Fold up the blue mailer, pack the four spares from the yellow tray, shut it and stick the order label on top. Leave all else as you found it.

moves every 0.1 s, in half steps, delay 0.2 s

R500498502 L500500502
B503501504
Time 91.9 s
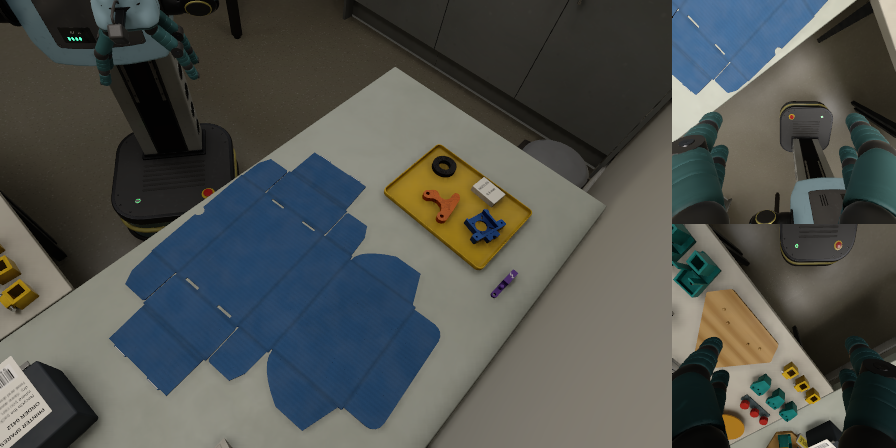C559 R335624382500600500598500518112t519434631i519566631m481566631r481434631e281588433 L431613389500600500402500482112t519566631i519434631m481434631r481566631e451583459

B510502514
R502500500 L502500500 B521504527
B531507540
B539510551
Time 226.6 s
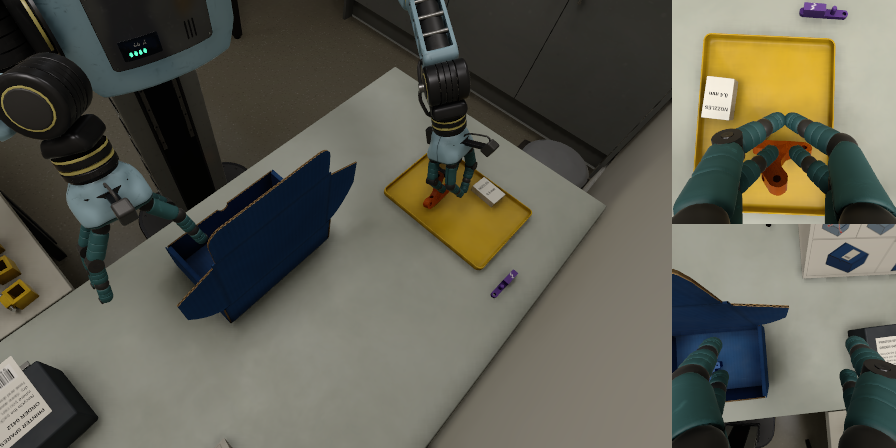C559 R445624312524591466426495433112t519434631i519566631m481566631r481434631e357589326 L567663374530591472432500427000t519508631i519494632m481487631r481513631e535605464

L497498504500502500500
L489502520500510500500t500502500i500499499m500497501r500503501
L480504539500520500500t500510501i500489500m500489502r500511502
L473506554500526500500t500515500i500482500m500484502r500515502
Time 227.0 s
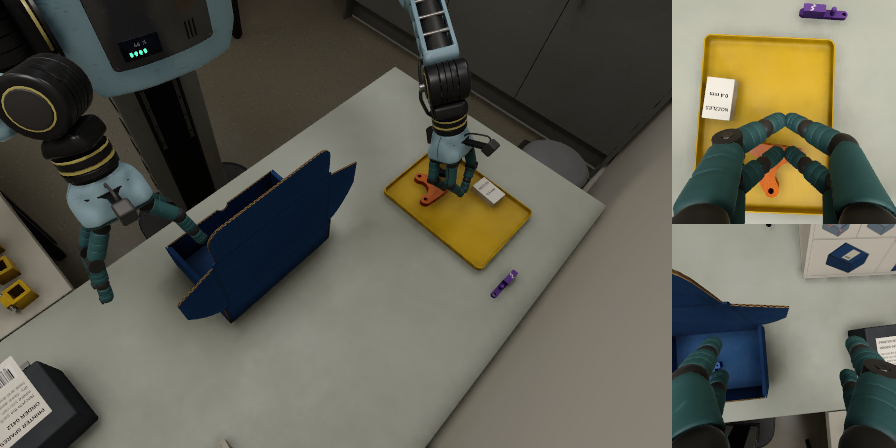C559 R445624312524591466426495433112t519434631i519566631m481566631r481434631e357589326 L567663374530591472432500427000t519507631i519495631m481493629r481508629e535605464

L472506558500528500500t500514500m500486501r500514501
L479504543500520500500i500489500
L486502524r500504500
hold
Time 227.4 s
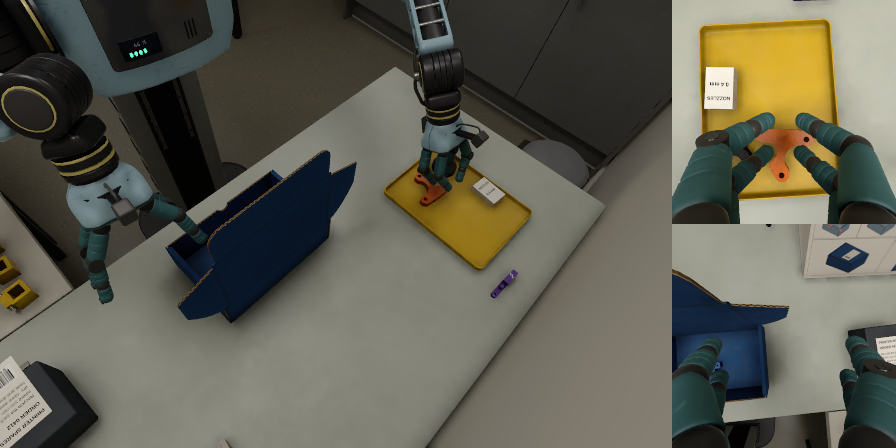C559 R445624312524591467426495433112t519434631i519566631m481566631r481434631e357589326 L564664381526591469423500436023t519520631i519481631m481480631r481520631e534605473

hold
hold
hold
hold
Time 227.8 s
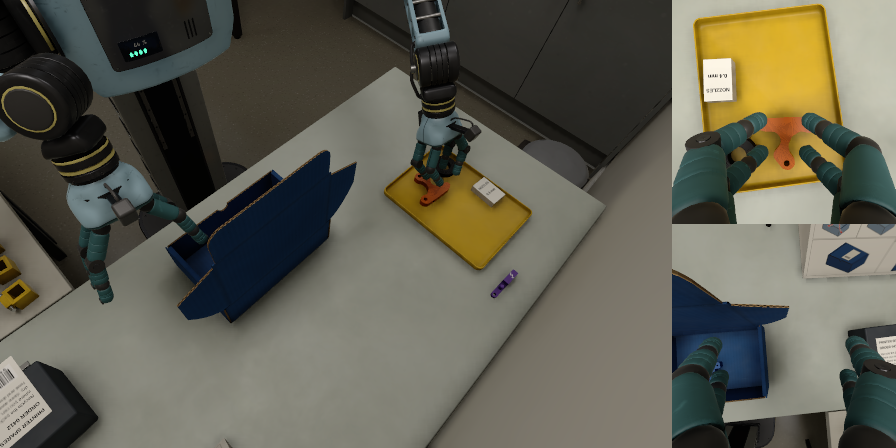C559 R445624312524591467426495433112t519434631i519566631m481566631r481434631e357589326 L562665384525591467420500440032t519524631i519476631m481476631r481524631e534605477

hold
L496510499500510500500
L494522499500520500500
L492530497500528500500
L492534497500528500500
L492540499500522500500
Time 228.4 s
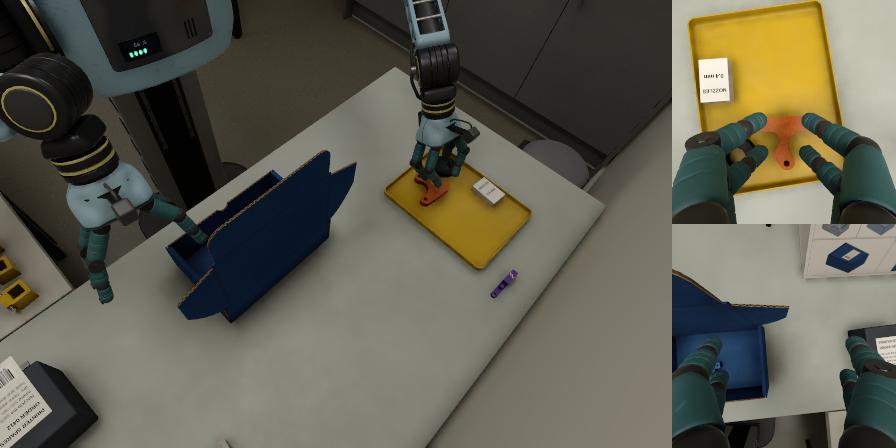C559 R445624312524591466426495433112t519434631i519566631m481566631r481434631e357589326 L562666384523591466418500443032t519524631i519476631m481476631r481524631e534606477

L494544499
L498540500
L500530502
L498518502
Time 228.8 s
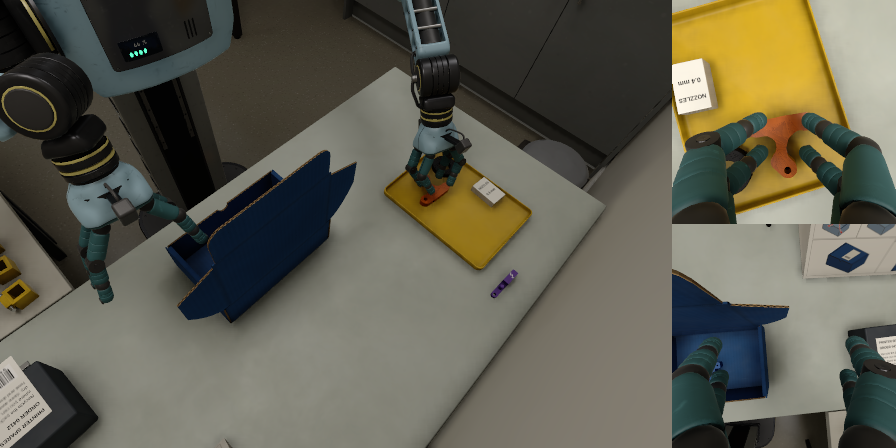C559 R445624312524591466426495433112t519434631i519566631m481566631r481434631e357589326 L561671383519591464412500453032t519524631i519476631m481476631r481524631e534607476

L498508502
hold
hold
hold
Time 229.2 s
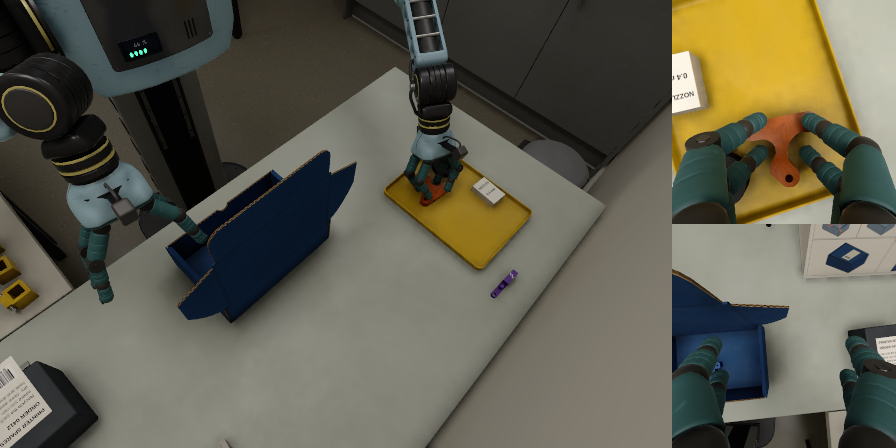C559 R445624312524591466426495433112t519434631i519566631m481566631r481434631e357589326 L561676383518591464411500455032t519524631i519476631m481476631r481524631e534608476

Lt500489500i500512500m500512500r500489500
hold
Lt500488500i500512500m500512500r500488500
Lt500498499i500504499m500504499r500496499
Lt500493497i500511496m500511496r500489496
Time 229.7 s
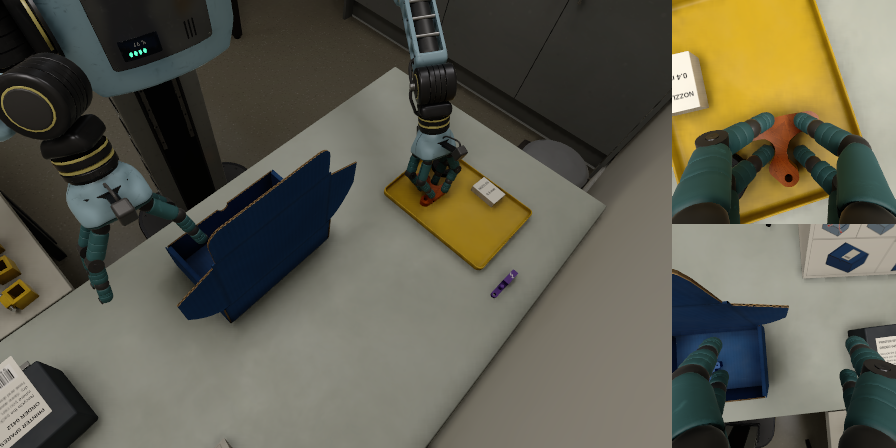C559 R445624312524591466426495433112t519434631i519566631m481566631r481434631e357589326 L561676383518591464411500455014t519515631i519485631m481484631r481516631e534609476

Lt500489495i500517492m500518492r500482492
Lt500486495i500520490m500522490r500479490
Lr500480490
Lt500497499i500505497m500512495r500488495
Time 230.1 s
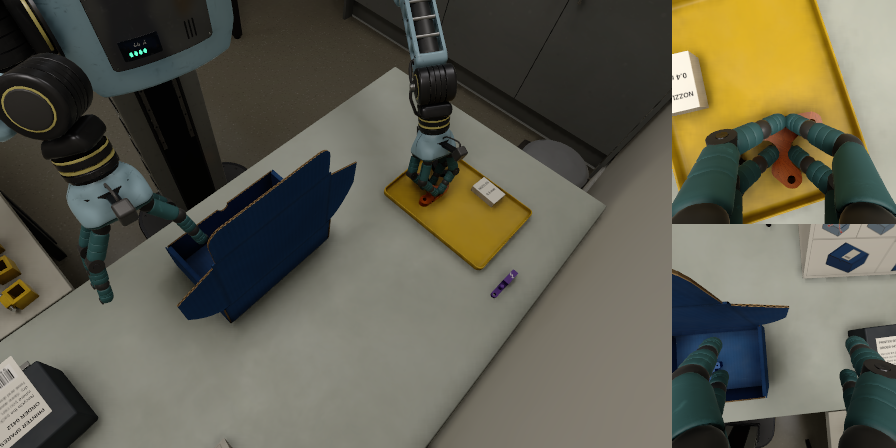C559 R445624312524591466426495433112t519434631i519566631m481566631r481434631e357589326 L561676383518591464411500455000t519507628i519495628m481488630r481511630e534609476

Lt500504501i500496501m500502499r500498499
hold
Li500497501
Lt500497499i500505498m500510496r500490496
Lt500491496i500513493m500518492r500482492
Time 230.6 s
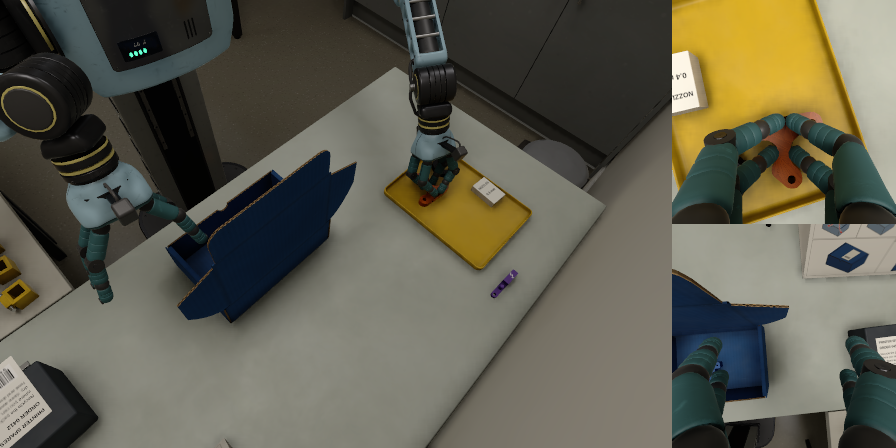C559 R445624312524591466426495433112t519434631i519566631m481566631r481434631e357589326 L561676383518591464411500455000t519509629i519493629m481488630r481512630e534609476

Lt500489495i500516492m500521490r500479490
Lt500494497i500510495m500517492r500483492
Lt500501501i500499501m500507498r500493498
Lt500504501i500495502m500503499r500498499
Li500495502
Lt500501500i500500499m500506498r500494498
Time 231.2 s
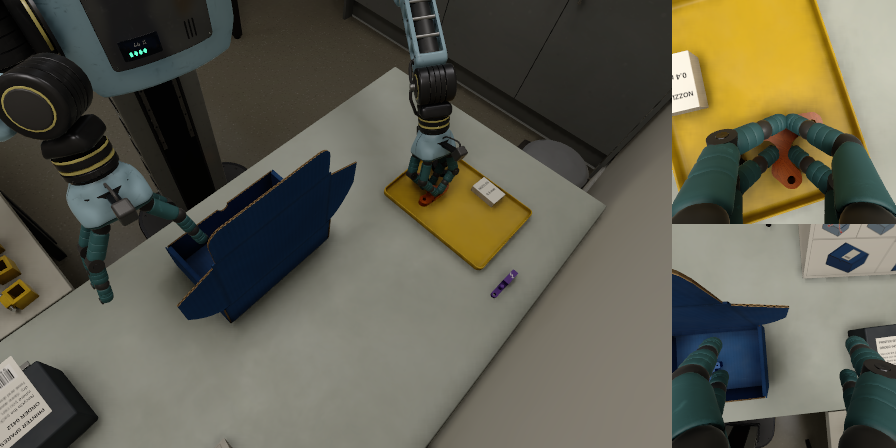C559 R445624312524591466426495433112t519434631i519566631m481566631r481434631e357589326 L561676383518591464411500455000t519508629i519495628m481488630r481511630e534609476

Lt500493497i500510495m500515494r500485494
Lt500489495i500516491m500521490r500479490
Li500514493
Lt500497499i500504498m500512495r500488495
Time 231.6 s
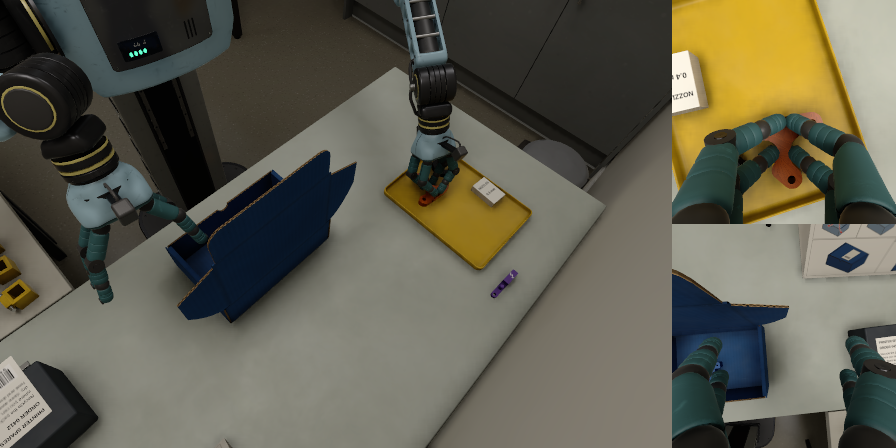C559 R445624312524591466426495433112t519434631i519566631m481566631r481434631e357589326 L561676383518591464411500455000t519508628i519495627m481489630r481511630e534609476

Lt500504502i500494503m500502500r500497500
Lm500502499r500497499
Lr500497499
Lt500496498i500505497m500511495r500489495
Lt500490495i500515492m500519491r500481491
Lt500489495i500517491m500521490r500479490
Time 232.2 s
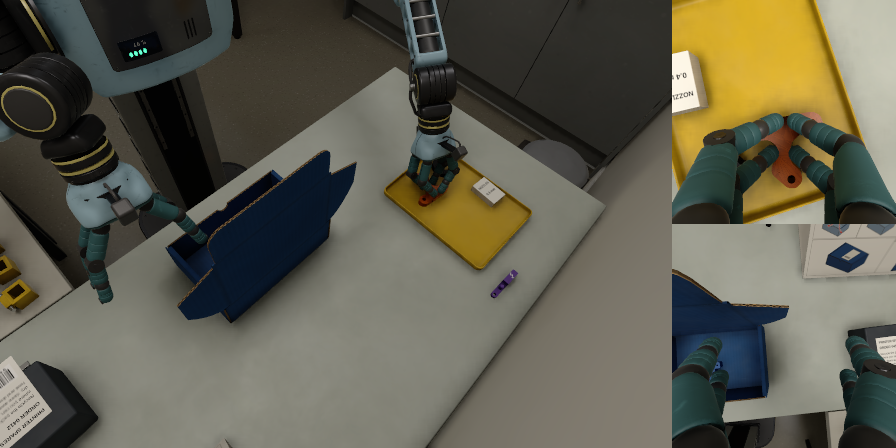C559 R445624312524591466426495433112t519434631i519566631m481566631r481434631e357589326 L561676383518591464411500455003t519511630i519491629m481488630r481512630e534609476

Lt500494497i500509495m500517492r500483492
Lt500501501i500499501m500507498r500493498
Lt500504502i500494502m500503499r500498499
Lt500504502i500495502
Lt500501500i500499500m500507498r500494498
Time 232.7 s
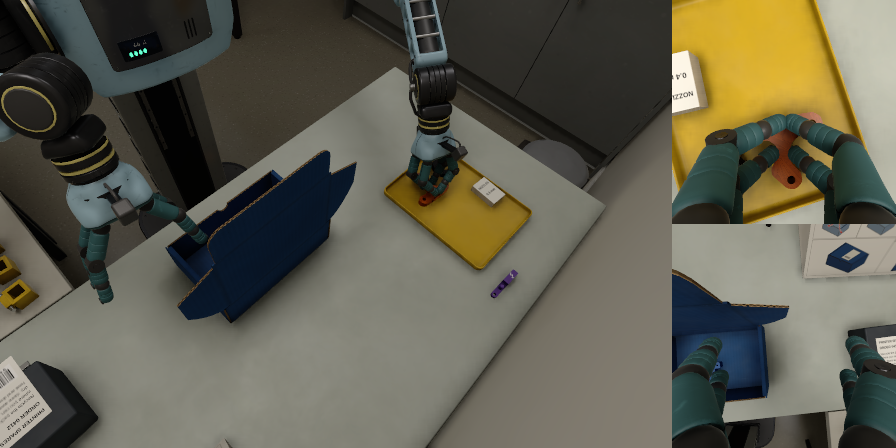C559 R445624312524591466426495433112t519434631i519566631m481566631r481434631e357589326 L561676383518591464411500455000t519508629i519495628m481488630r481511630e534609476

Lt500493497i500510496m500515494r500485494
Lt500489495i500517492m500521490r500479490
hold
Lt500495497i500509495m500516492r500483492
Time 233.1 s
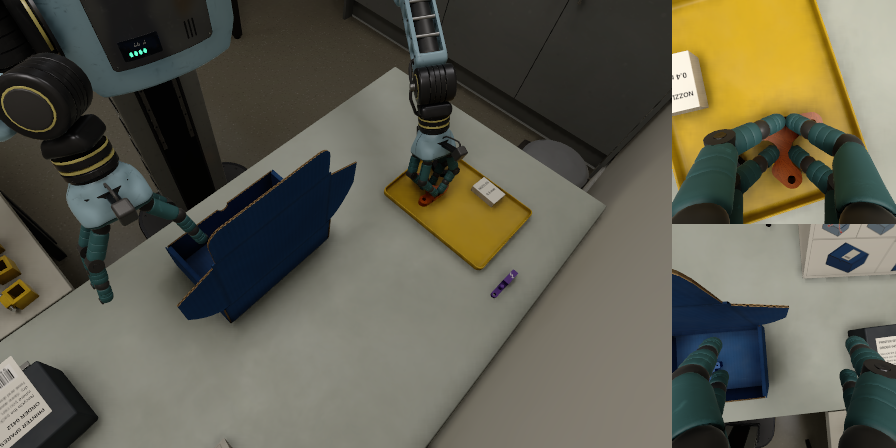C559 R445624312524591466426495433112t519434631i519566631m481566631r481434631e357589326 L561676383518591464411500455000t519509629i519493628m481488630r481512630e534609476

Lt500501500i500498500m500507497r500493497
Lt500504502i500494502m500502499r500498499
Lt500504502
Lt500501500i500499500m500506497r500493497
Lt500493497i500510496m500515494r500485494
Lt500488495i500517492m500521490r500479490
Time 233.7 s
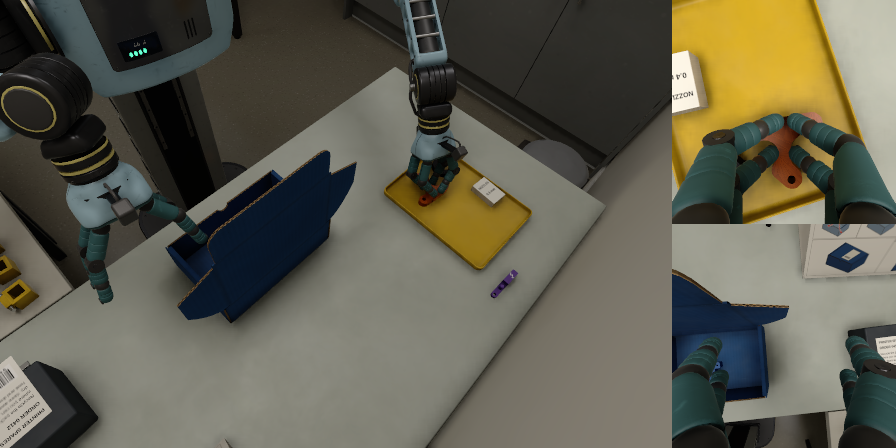C559 R445624312524591466426495433112t519434631i519566631m481566631r481434631e357589326 L561676383518591464411500455003t519511630i519492629m481488630r481512630e534609476

hold
Lt500495498i500508496m500516493r500484493
Lt500502501i500498501m500507498r500493498
Lt500505501i500494502m500502499r500498499
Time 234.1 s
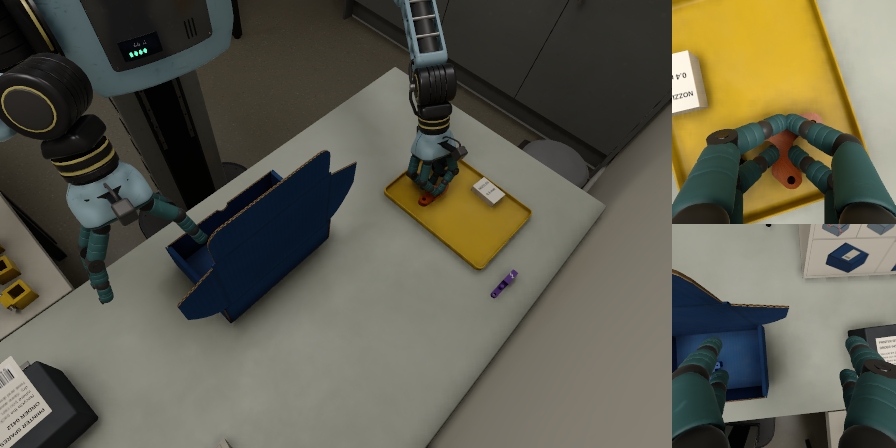C559 R445624312524591466426495433112t519434631i519566631m481566631r481434631e357589326 L561676383518591464411500455000t519507628i519496627m481489630r481511630e534609476

Lt500504501
Lt500500499i500499500m500506498r500494498
Lt500493497i500510495m500515493r500485493
Lt500488495i500517491m500521490r500479490
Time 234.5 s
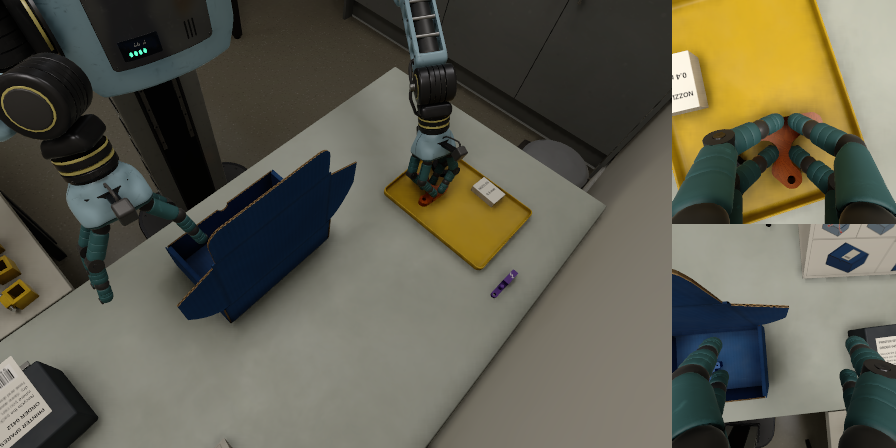C559 R445624312524591466426495433112t519434631i519566631m481566631r481434631e357589326 L561676383518591464411500455004t519511629i519491629m481488630r481512630e534609476

hold
Lt500495498i500508496m500516493r500484493
Lt500502501i500499501m500507498r500493498
Lt500505502i500494502m500502499r500498499
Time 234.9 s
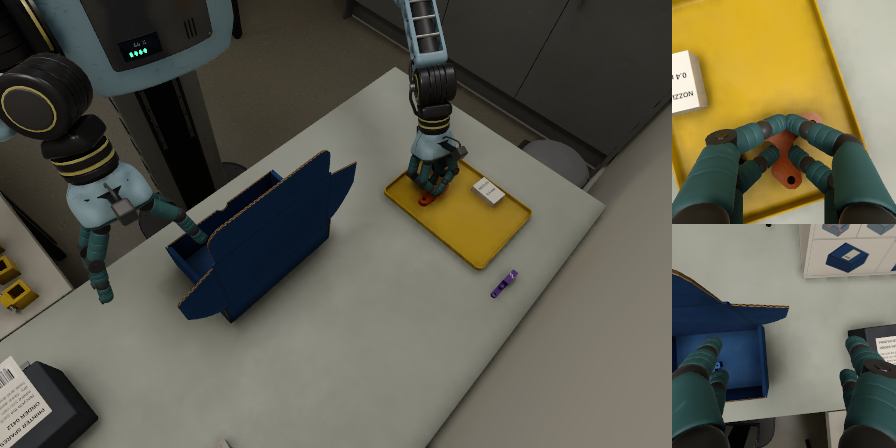C559 R445624312524591466426495433112t519434631i519566631m481566631r481434631e357589326 L561676383518591464411500455000t519507628i519496627m481489630r481511630e534609476

hold
Lt500500501i500499500m500506497r500494497
Lt500493497i500510496m500515494r500485494
Lt500488495i500517492m500521490r500479490
Lt500490495
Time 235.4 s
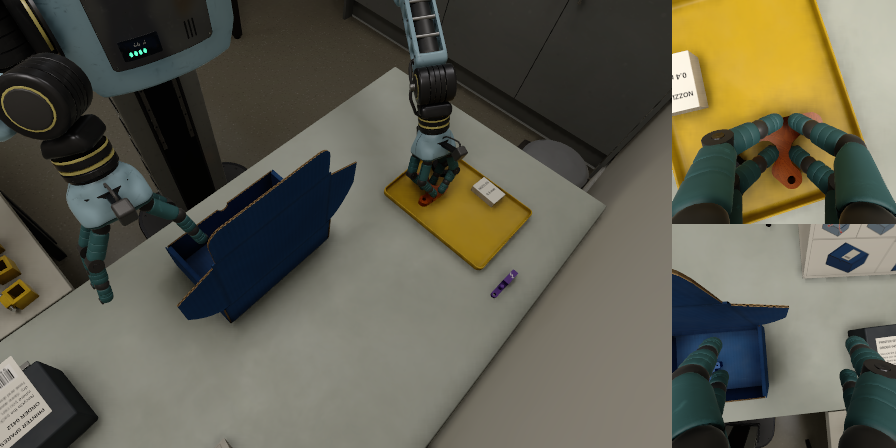C559 R445624312524591466426495433112t519434631i519566631m481566631r481434631e357589326 L561676383518591464411500455004t519511630i519491629m481488630r481512630e534609476

Lt500495498i500508496m500516493r500484493
Lt500501501i500498501m500507498r500493498
L498496502t500504501i500494502m500502499r500498499
L498490502t500504501
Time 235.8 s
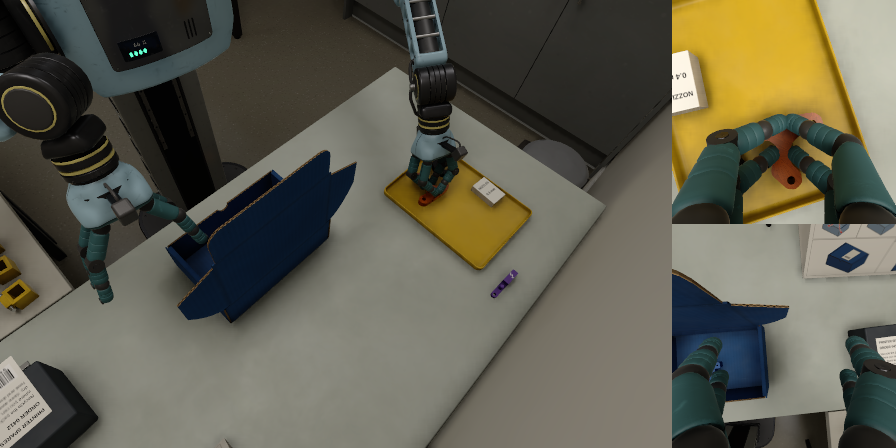C559 R445624312524591466426495433112t519434631i519566631m481566631r481434631e357589326 L561676383518591464411500455000t519508629i519496627m481489630r481511630e534609476

L500484500m500503499r500497499
L500478500t500495498i500506497m500512495r500488495
L498476502t500489496i500515493m500520491r500480491
L498474502t500489495i500517492m500521490r500479490
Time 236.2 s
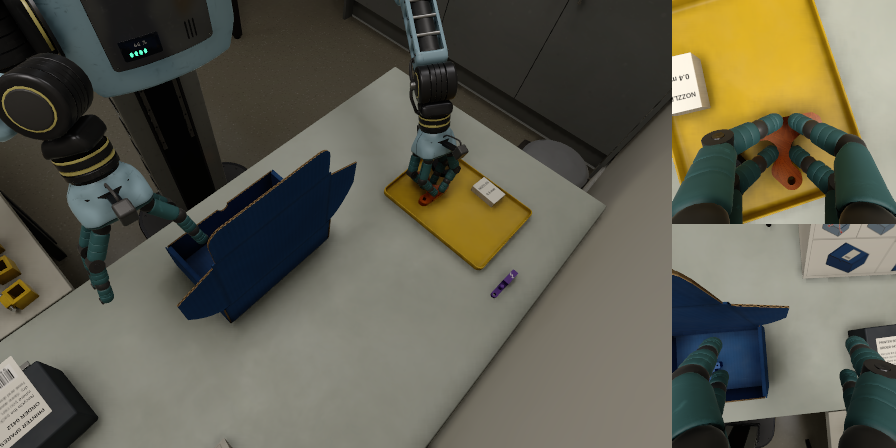C559 R445624312524591466426495433112t519434631i519566631m481566631r481434631e357589326 L561675383518591464411500455004t519511630i519491629m481488630r481512630e534608476

L498470502i500513493
L500464500t500499500i500503499m500511496r500489496e500486502
L500458500t500505502i500494502m500502499r500498499e502480500
L498452500e500480498
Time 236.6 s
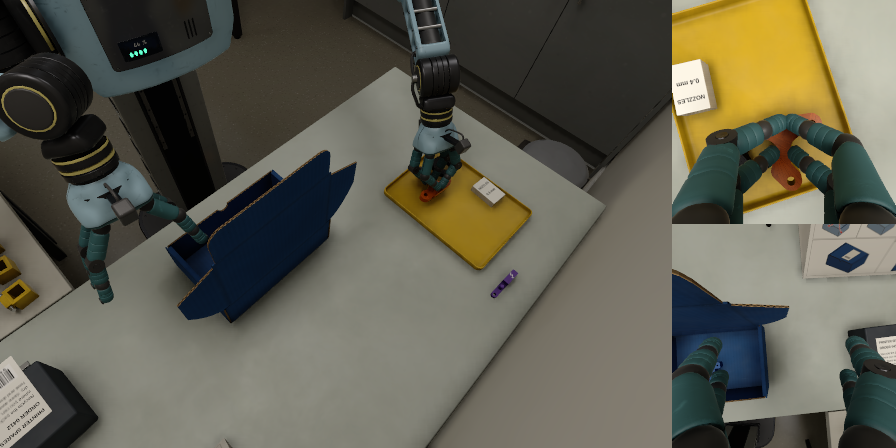C559 R445624312524591466426495433112t519434631i519566631m481566631r481434631e357589326 L561671383518591464411500455000t519507628i519496627m481489630r481511630e533607477

L498460502e500490500
L498472502t500496498i500506498m500512495r500488495
Lt500489495i500515493m500520491r500480491
Lt500488495i500516492m500521490r500479490
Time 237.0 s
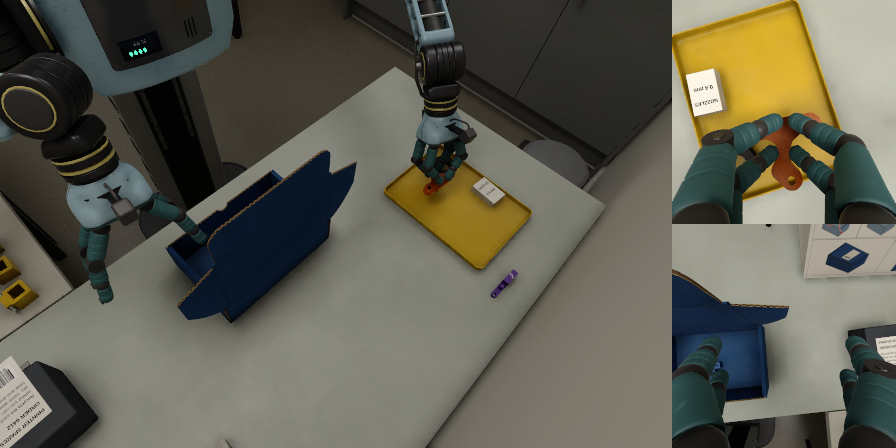C559 R445624312524591466426495433112t519434631i519566631m481566631r481434631e357589326 L561664383519591464411500455004t519511630i519491629m481488630r481512630e533605477

Lt500492496
Lt500499500i500502499m500511496r500489496
Lt500505502i500494502m500502499r500498499
L472492500500496500500
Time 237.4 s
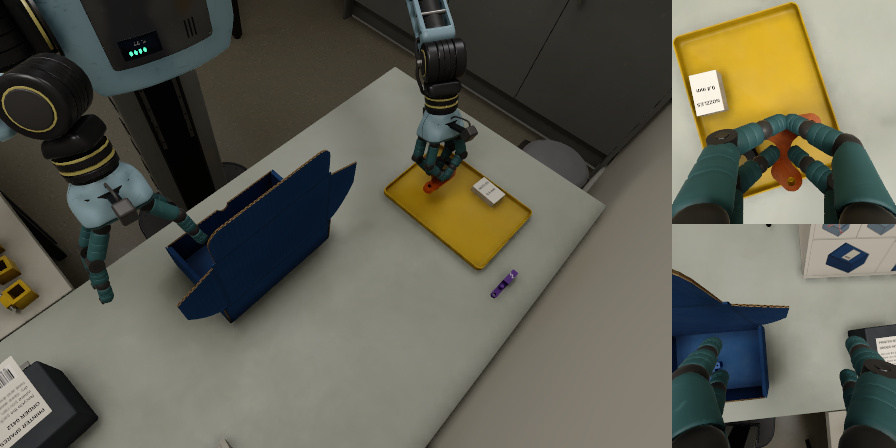C559 R445624312524591466426495433112t519434631i519566631m481566631r481434631e357589326 L561663383518591464411500455000t519507628i519496627m481489630r481511630e533605478

L430482497500492500500
L391472497500486500500t500496498i500506497m500512495r500488495
L369466495500484500500t500489495i500515493m500520491r500480491
L359466494500484500500t500488495i500517492m500521490r500479490
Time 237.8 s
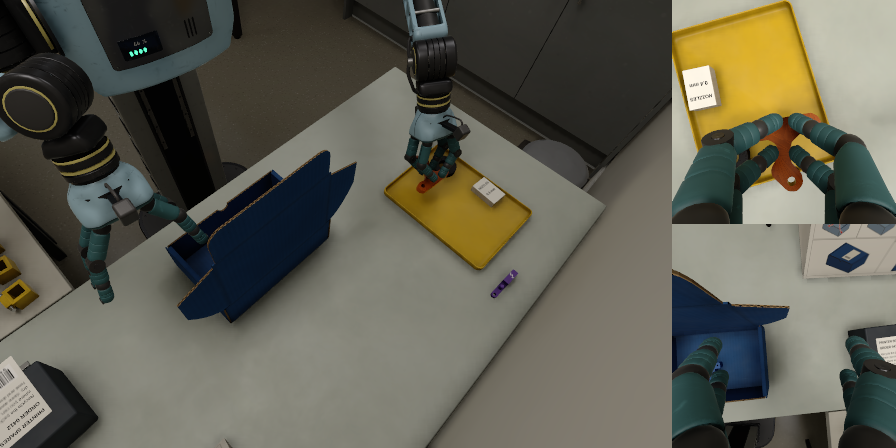C559 R445624312523591466426494433112t519434631i519566631m481566631r481434631e357589326 L555662383519591464412500452005t519511630i519491629m481488630r481512630e533604478

L358468491500482500500t500492496i500512494
L356474487500482500500t500499499i500502499m500510495r500489495
L355480483500482500500t500505502i500494502m500502499r500498499e507486428
L356484479500484502500
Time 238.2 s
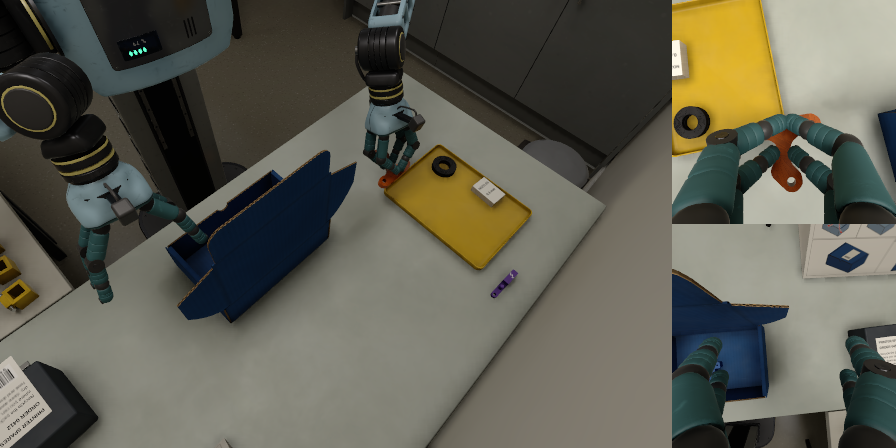C559 R445624312524591466426494433112t519434631i519566631m481566631r481434631e357589326 L533657382523591466417500444000t519507628i519496627m481489630r481511630e534603476

L356486477500484500500i500495502r500497499
L362490466498486500500t500495498i500506498m500512495r500488495
L370492449496490497500t500489495i500515493m500520491r500480491
L382496426494494497500t500488495i500516492m500521490r500479490
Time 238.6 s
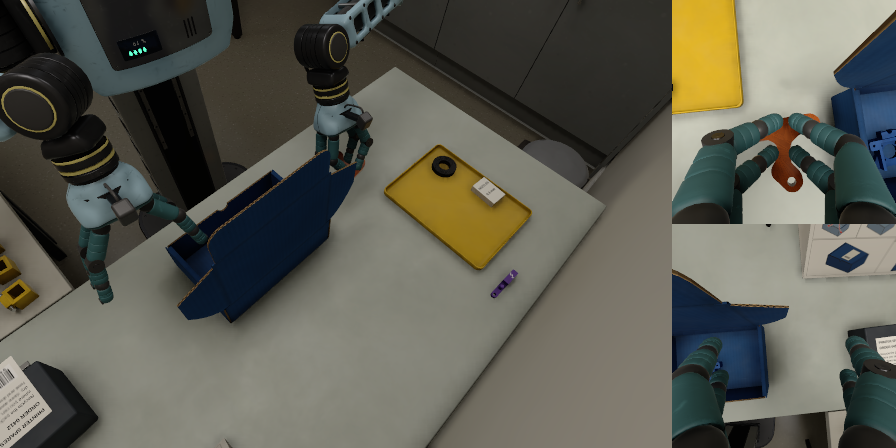C559 R445624312524591466426494433112t519434631i519566631m481566631r481434631e357589326 L510654378526591468423500437005t519512630i519491629m481488630r481512630e535602464

L391498410493500495500t500492496
L396498400491502494500t500499500i500502499m500510496r500489496
L401498395489504494500t500505502i500494502m500502499r500498499
L404500393489504494500
